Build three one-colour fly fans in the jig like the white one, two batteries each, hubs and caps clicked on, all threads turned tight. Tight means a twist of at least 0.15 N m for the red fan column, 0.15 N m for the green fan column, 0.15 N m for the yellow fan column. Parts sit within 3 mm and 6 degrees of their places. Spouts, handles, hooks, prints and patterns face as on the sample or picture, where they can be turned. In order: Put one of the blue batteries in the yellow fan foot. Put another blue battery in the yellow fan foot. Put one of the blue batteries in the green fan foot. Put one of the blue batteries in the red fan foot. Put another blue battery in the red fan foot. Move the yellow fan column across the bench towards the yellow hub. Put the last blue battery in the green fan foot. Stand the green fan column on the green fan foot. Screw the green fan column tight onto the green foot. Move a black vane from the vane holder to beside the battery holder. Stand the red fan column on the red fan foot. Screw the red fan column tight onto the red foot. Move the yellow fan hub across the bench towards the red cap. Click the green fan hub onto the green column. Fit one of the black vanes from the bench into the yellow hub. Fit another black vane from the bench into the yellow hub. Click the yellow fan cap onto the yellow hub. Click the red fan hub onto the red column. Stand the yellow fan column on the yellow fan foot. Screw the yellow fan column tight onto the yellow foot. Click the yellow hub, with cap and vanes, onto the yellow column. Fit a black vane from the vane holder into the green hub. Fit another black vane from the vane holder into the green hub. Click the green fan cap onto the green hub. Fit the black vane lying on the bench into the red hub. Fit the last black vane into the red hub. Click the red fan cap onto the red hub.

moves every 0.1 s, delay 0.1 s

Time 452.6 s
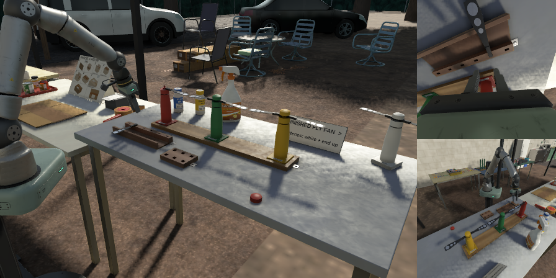C524 R418617585521596519439498579031e352510521

R489516499502484497500
R491513499501487497500
R493510499501490498500
R496506500
R499502500500498500500
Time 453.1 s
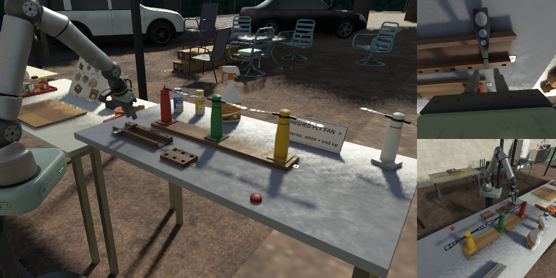C524 R413624585520594526421500561031e355510518

R500500500
hold
R500501500
R500511500499501498500
R501520500498502497500
R501522500
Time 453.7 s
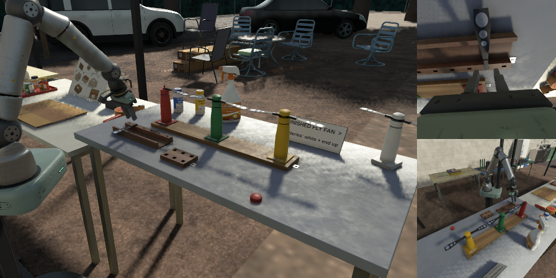C524 R413626585521594526421501561031e355510520

R501519500
R500511500
R499504500
hold
hold
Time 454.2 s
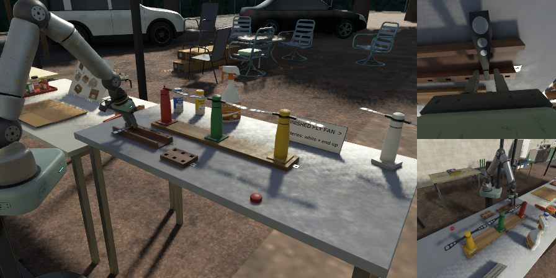C524 R413634585523594524422503562031e357513525

R500500500500500500475
hold
hold
hold
R500497500
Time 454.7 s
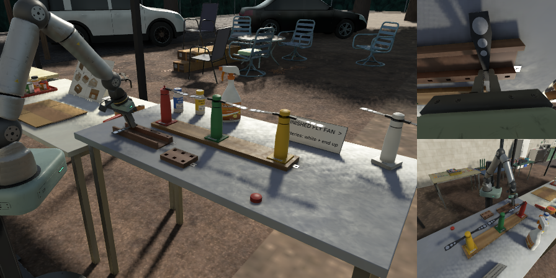C524 R413634585523594524422503562010e357513524

R500484501
R501471501500501500500
R504468503499506501500
R508472506499512502500
R510476508499516503500
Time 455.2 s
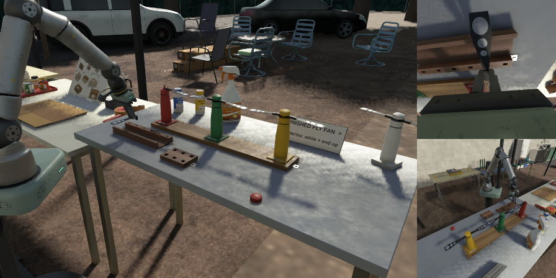C524 R414622586523595522426502567010e353510521

R511480508499518503500
R511482509499518503500
R510482509499518503500
R511482508499518502500e495507514
R511482509499518501500
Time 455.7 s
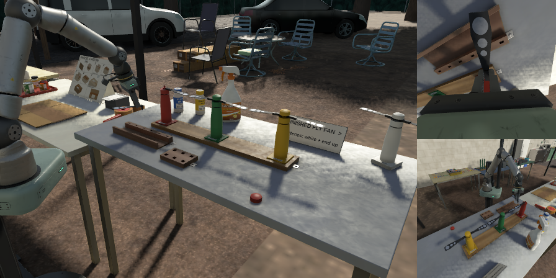C524 R420611590524596513452500588010e351512525

R510482510499518501500
R511482508499519501500
R511482508500519501500
R511482509500518500500
R511482509499518500500
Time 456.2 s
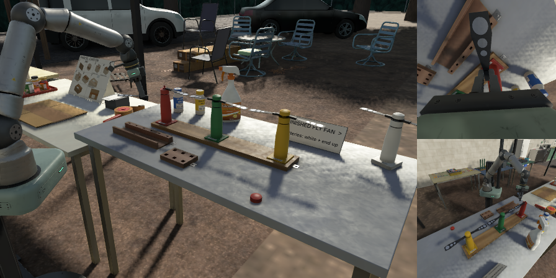C524 R426601595524597503486501599010e350516533

R511482509499518499500
R511481508499518499500
R511481508499518499500
R511483509499518498500
R511484509500518498500
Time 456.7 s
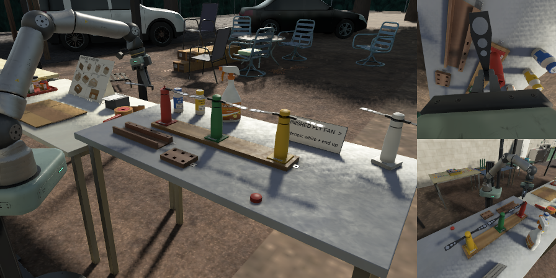C524 R432591600525596492521503598010e352523541

R512486510500518497500
R515490511499518497500
R516494513499517497500
R516498513499516496500
R513502511500513496500
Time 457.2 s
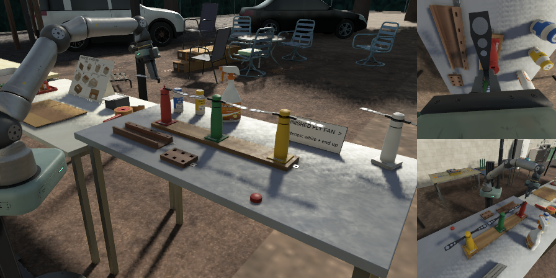C524 R439585606526595482552502585010e360535551

R509505508500509498500
R504503504500505499500
R501502501
hold
hold
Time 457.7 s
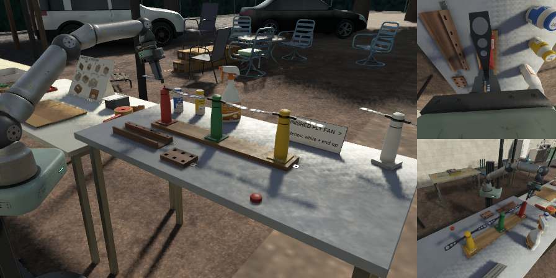C524 R442586609527594479562500578010e367544555

R501505500503499502500
R500510500507499503500
R500511500508500504500
R499510501507500503500
R500508500505500502500
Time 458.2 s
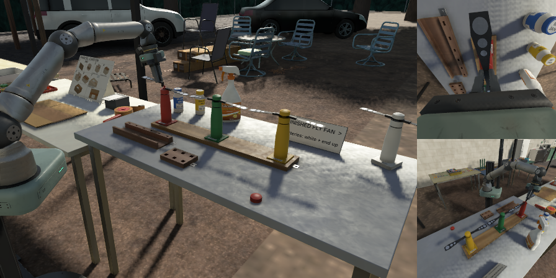C524 R443590609522597488562496579010e366540553

R499504499503499501500
R501502498
R501502497498500500500
R500504499493501498500
R500507501490501497500
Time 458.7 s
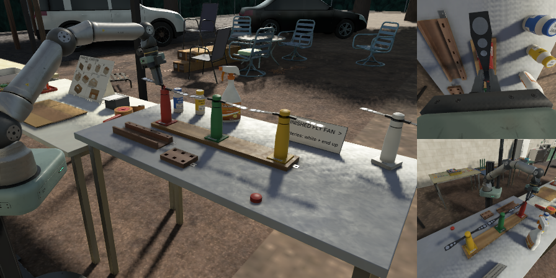C524 R442592608521597489561495579010e365538552

R500510502491500497500
R500508502494500498500
R500504501
hold
hold
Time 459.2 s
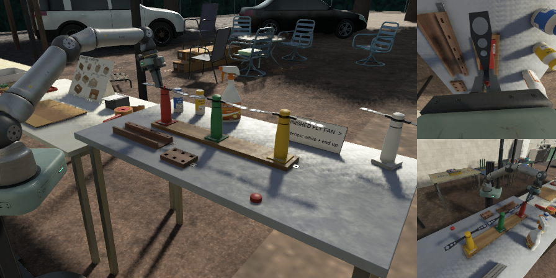C524 R442596609525594478562502579010e366545556

hold
R500500500500500500540
R500500500500500500540
R500500500500500500540
R500500500500500500512
hold
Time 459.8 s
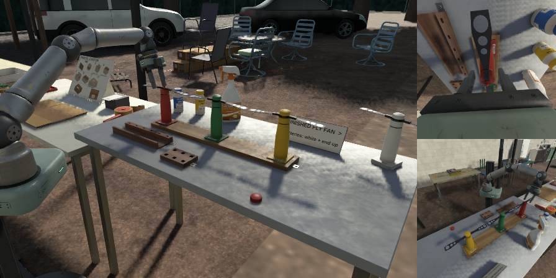C524 R442595609525594478562502579053e366545556

hold
R501492499
R502477497
R508474486500498500500
R518485469500496500500e496480487
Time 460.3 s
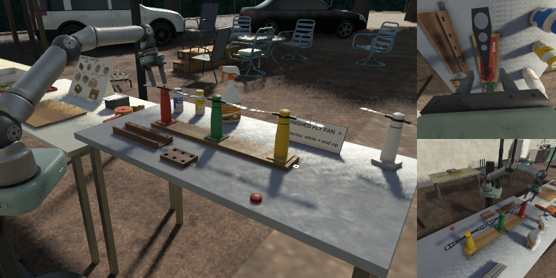C524 R443591609525594478562502579056e367544556

R526495457500496499500
R528499453500496499500
R527500453500496500500
R528500452500495500500
R528502453500495499500
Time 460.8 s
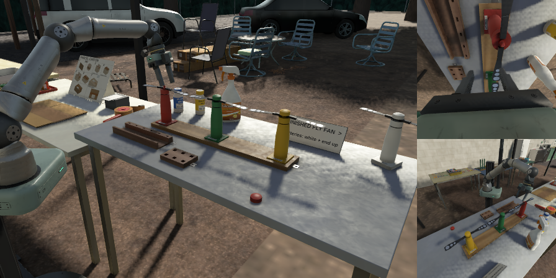C524 R456587587527594480556501583056e366533546

R527505453500496499500
R527508454500496500500
R527511454500496499500
R527513455500495499500
R526515455500495499500e513498488
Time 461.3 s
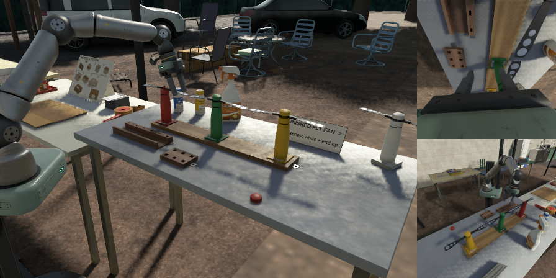C524 R471591561530594483548501588056e371526536

R527516455500496499500
R526516455500496499500
R526516455500496499500
R526516455500495499500
R526517455500495500500
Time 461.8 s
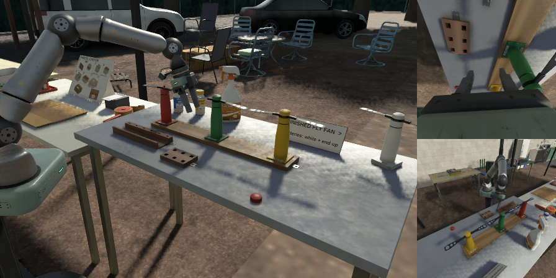C524 R486599536532593486541500591056e380525528

R527516455500496500500
R527516455500496499500
R526517456500496499500
R526516455500496499500
R527516455500495499500
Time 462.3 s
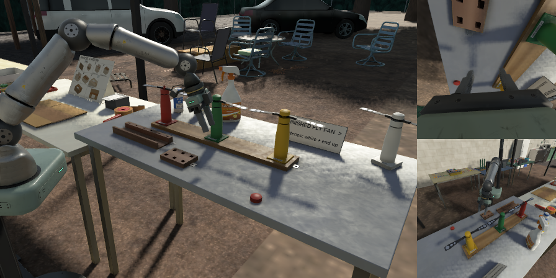C524 R500608512534593488533500595056e393529517

R526516455500495498500
R526516455500496498500
R526516456499496499500
R527516455499495499500
R527516455500495499500
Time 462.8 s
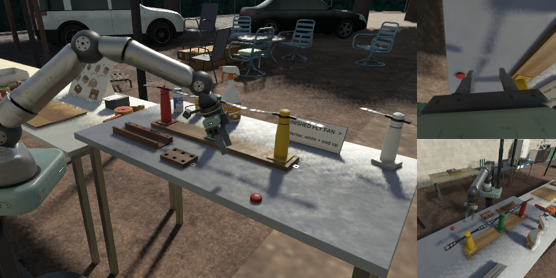C524 R515617487537593491524500597056e407537503

R526516455500496499500
R526517455500496498500
R526516456500496498500
R523514460500496499500
R518511469500497499500
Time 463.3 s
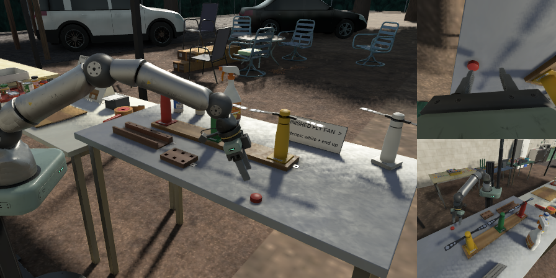C524 R530626462539592494516500599056e420552484

R512507480499498499500
hold
hold
hold
R500500499
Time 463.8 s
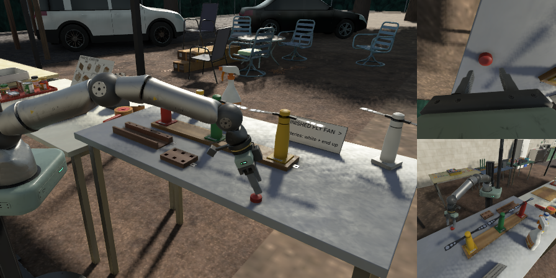C524 R535630453540591495513500599056e425562477

R500506499
R500516499501501499500
R501523500
R500522500e505509503
R500515500
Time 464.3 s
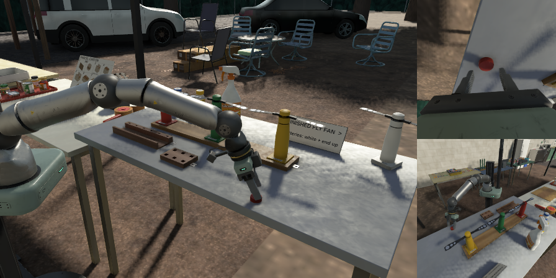C524 R535636453541591495514499599056e425563477

hold
R500501500
hold
hold
R500500500500500500471
hold
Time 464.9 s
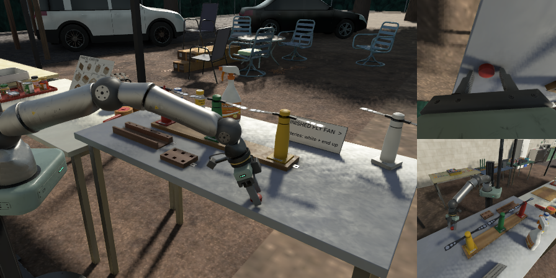C524 R535639453541591495514499599056e426565477

hold
hold
R499493503
R496479507500500500491
R490472518
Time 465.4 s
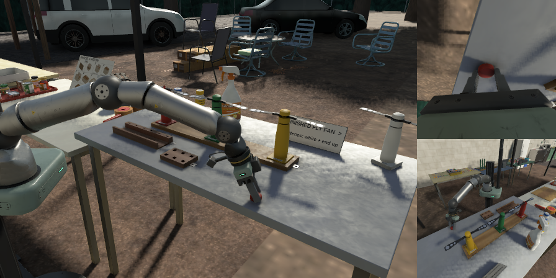C524 R535637454541591495514499599034e426564478

R482475532
R477480541
R475480544
R475481544
R476482544
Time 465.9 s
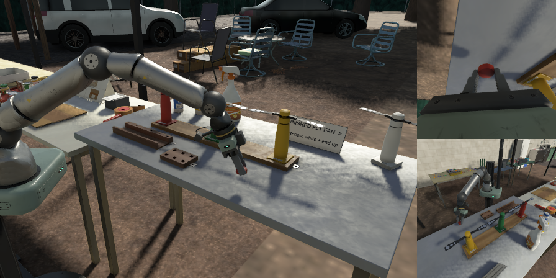C524 R524624473541591495513499599034e416545490

R476481543
R475481543
R475481544
R476481544
R476481544e475486525
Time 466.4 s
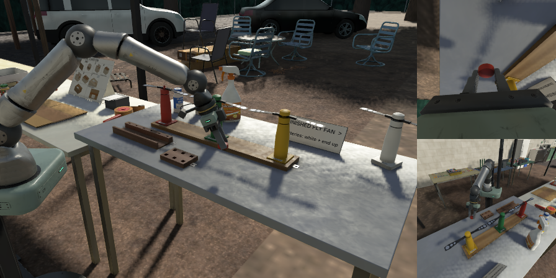C524 R510614497541591495513499599034e402531504

R476482543e475487524
R476482544
R476481543
R476481544
R476482544
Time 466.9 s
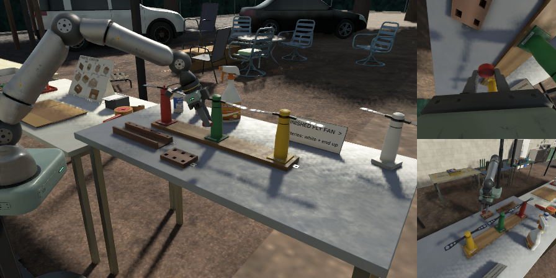C524 R497604521541591495514499599034e388524516

R476481543
R476481543
R476481544
R476482544
R476482543
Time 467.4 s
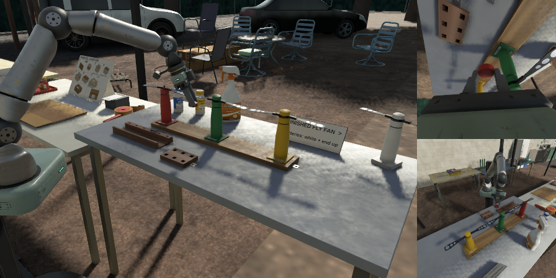C524 R483593545541591495514499599034e376520523

R476482544
R475484545
R475488545
R475492545e487507518
R475496546e488509520
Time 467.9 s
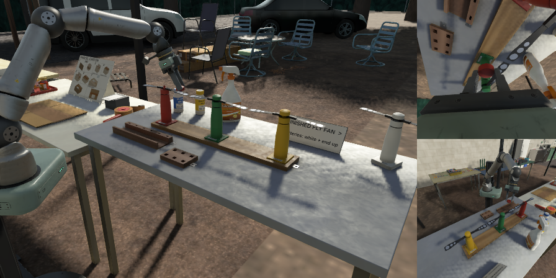C524 R470585569541591495514500599034e367520530

R474498548
R474499547
R474500546
R475500545
R480504537
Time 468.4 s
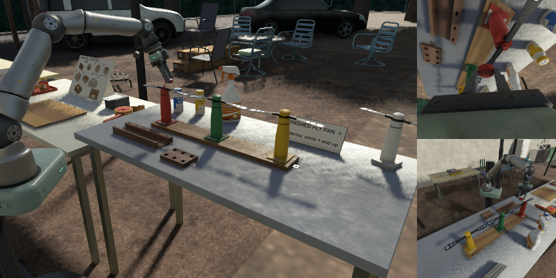C524 R455584595541591495514500599034e361525540

R487512524
R493512512
R498506504
R500501500
hold
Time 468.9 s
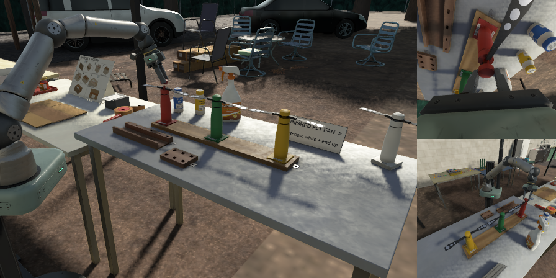C524 R450588604541591495514500599034e359530546

R500500500
R500502501
R500506501
R500509501
R500509500
R500507500
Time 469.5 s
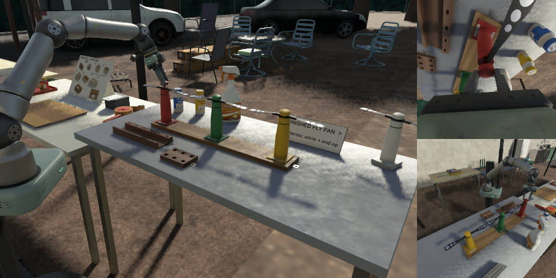C524 R450590604541591495513499599034e359530546

hold
hold
R500500500
hold
R500503500
R500509500
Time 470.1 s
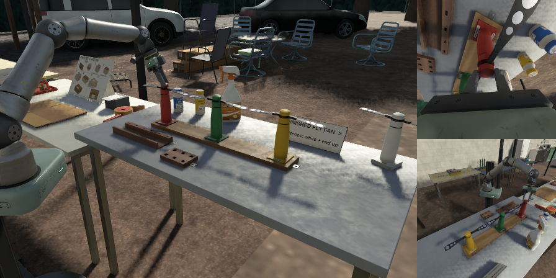C524 R450592604541591495514499599034e359530547

R500513500500500501500
R500520500499500502500
R500522500499500503500
hold
R500523500
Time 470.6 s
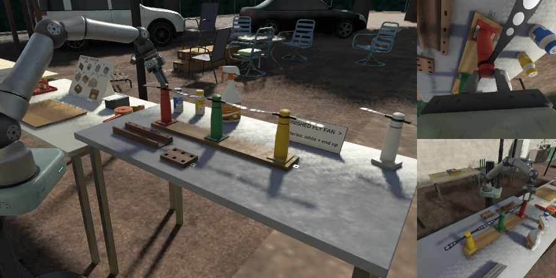C524 R450593604541591496513499599034e359530547

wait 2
R500514500499500502500
R500506500499500501500
R500501500
R501498500
R500497500
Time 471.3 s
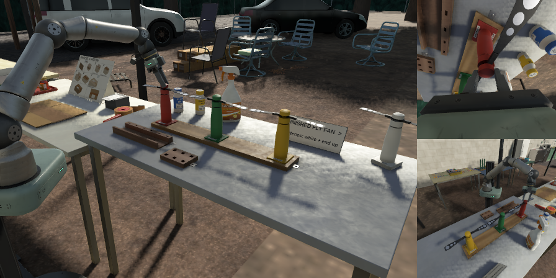C524 R450593604541591495513500599034e359530547

R500497500
hold
hold
R500497500500500499515
hold
hold
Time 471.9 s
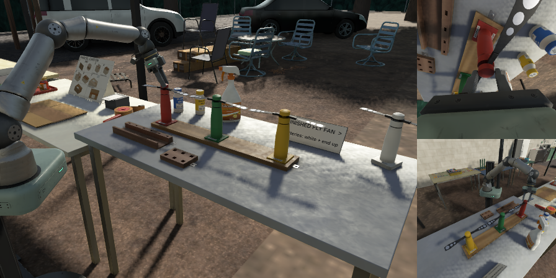C524 R450592604541591495513499599049e359530547

hold
R499495500
R499482499
R494473493
R484473483
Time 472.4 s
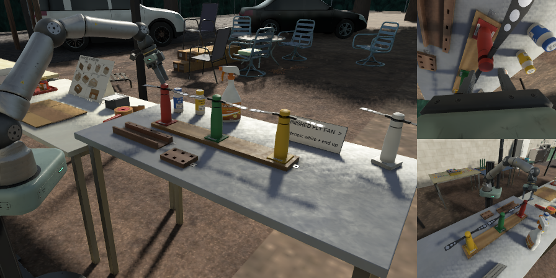C524 R450586604541591495513500599049e359529546

R475476475e475474479
R471478473
R471480472
R472481472
R476483475
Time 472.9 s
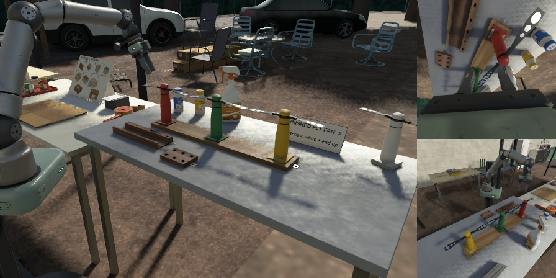C524 R436574590542591495513499599049e347516533

R481487482
R489492488
R495497495
hold
hold
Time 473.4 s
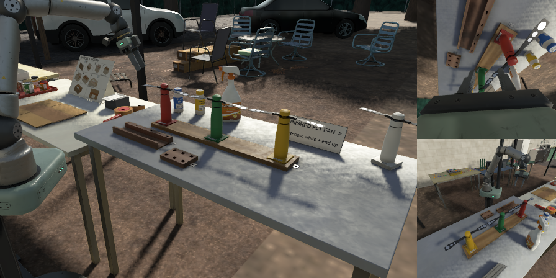C524 R429569583541591495513499599049e342509521

hold
hold
hold
hold
hold
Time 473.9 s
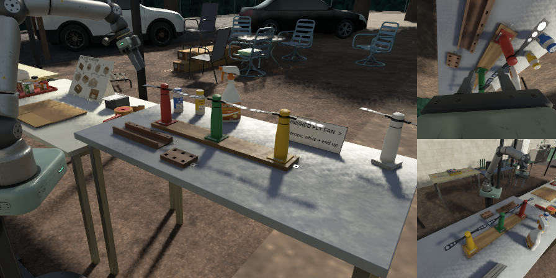C524 R429569583541591495513500599049e342509521

hold
hold
hold
hold
hold
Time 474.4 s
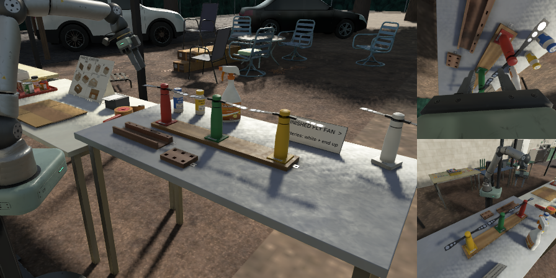C524 R429569583541591495513500599049e342509521

done
